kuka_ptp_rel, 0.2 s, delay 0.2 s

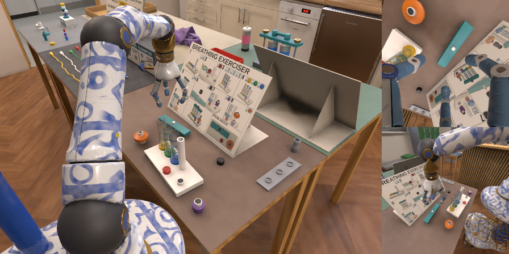R joints -54 45 -18 66 13 72 29, 471 399 155, 0 -1 -100, 99 13 -1, 75, tips 0 -46 147, 39 23 147, -39 23 147. Torso joints 502. Base. Camera 44 -307 658, 47 64 -61, 79 -61 -3

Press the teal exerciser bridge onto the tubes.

PTP_REL {A1 0.91, A2 3.59, A3 0.77, A4 -0.63, A5 0.61, A6 -3.34, A7 -0.19}
GRIP(75.9)
